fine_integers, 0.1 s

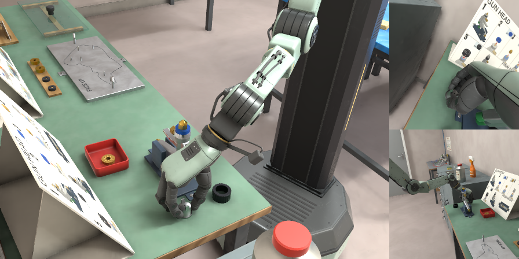R 760 79 23, 0 1 -100, 87 -49 -1, 20, tips 20 35 148, 31 74 150, 8 75 150, -14 49 77. Base. Camera 1302 503 747, -64 -48 -60, -63 77 5
75972,7889,2342,-27031,-15883,7,1980,1954,3526,14813,3068,7361,14980,834,7470,14969,-1351,4855,7696,0,0,0

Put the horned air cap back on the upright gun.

75977,7893,2781,-27032,-15884,3,480,2047,4982,14457,2970,6677,14786,817,6872,14723,-1351,4853,7365,-9,1,-2
